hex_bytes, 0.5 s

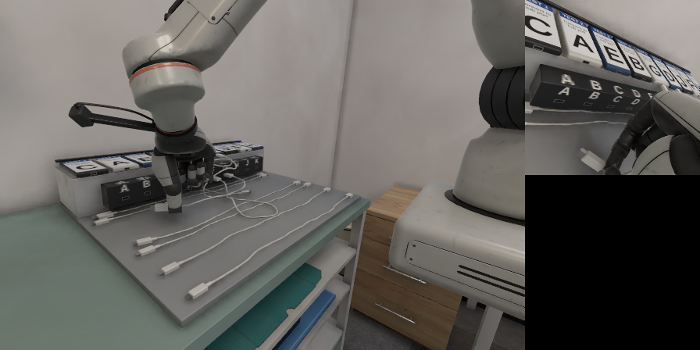R -167 217 490, 0 100 8, -17 -8 98, 0, tips 24 57 155, 27 73 157, 9 64 89, -14 61 80, -31 59 72. Base. Camera 254, 1 27 96, 100 -5 0

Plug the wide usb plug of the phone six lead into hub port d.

8137EC7FF7D880F7BCFFF7EA77F84E7ED86E85580080C7F48018007F17F980D7F4800800800
